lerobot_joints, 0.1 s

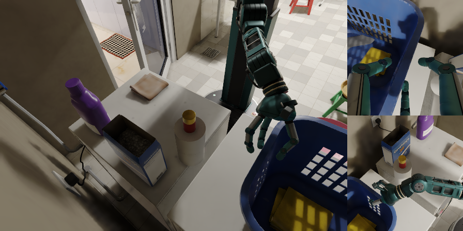R joints -31 60 39 38 -40 95, 724 415 248, 65 20 -73, 0 -96 -27, 69, tips 0 -43 153, 37 21 153, -37 21 153. Torso joints 749. Camera 1070 430 782, -43 -44 -79, -63 77 -9
{"j1.pos": -31.3, "j2.pos": 59.9, "j3.pos": 38.7, "j4.pos": 38.5, "j5.pos": -40.1, "j6.pos": 95.3, "grip.pos": 47, "thumb_x.pos": 0.0, "thumb_y.pos": -43.1, "thumb_z.pos": 152.8, "index_x.pos": 36.6, "index_y.pos": 21.2, "index_z.pos": 152.7, "middle_x.pos": -37.1, "middle_y.pos": 21.4, "middle_z.pos": 152.8, "t1.pos": 749.5}

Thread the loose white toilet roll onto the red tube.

{"j1.pos": -31.4, "j2.pos": 60.1, "j3.pos": 38.2, "j4.pos": 38.6, "j5.pos": -39.8, "j6.pos": 95.1, "grip.pos": 43, "thumb_x.pos": 0.0, "thumb_y.pos": -39.5, "thumb_z.pos": 152.4, "index_x.pos": 33.4, "index_y.pos": 18.8, "index_z.pos": 152.3, "middle_x.pos": -33.9, "middle_y.pos": 19.1, "middle_z.pos": 152.4, "t1.pos": 749.5}
